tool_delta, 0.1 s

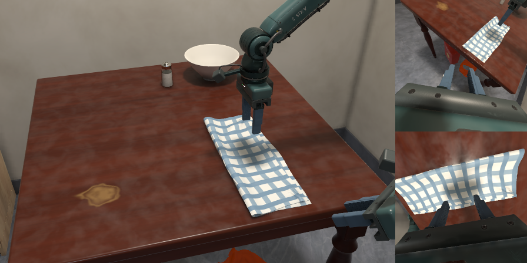R 129 568 875, 1 100 -2, -27 2 96, 58. L 247 510 499, -53 67 52, 70 0 71, 32. Camera 664, -1 56 83, 100 1 0

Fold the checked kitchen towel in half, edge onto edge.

R503490507501500501503 L485471469500500500500
